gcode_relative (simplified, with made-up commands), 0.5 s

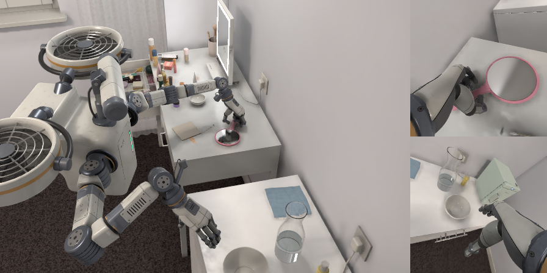R 406 -299 258, -1 0 -100, 97 -26 -1, 96, tips 15 -12 123, 21 106 124, 4 106 125, -13 107 122, -28 104 102. L 441 504 11, -15 -15 -98, -98 17 12, 19, tips 17 -23 106, 17 -71 108, 7 -44 74, -10 -39 67, -21 -39 60. Camera 539 -1013 1258, -12 75 -65, 99 14 -1

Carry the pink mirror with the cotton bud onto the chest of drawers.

T2 G91 G1 X-20.9 Y-5.4 Z35.7 A3.8 B-4.2 C-6.4 S18.9
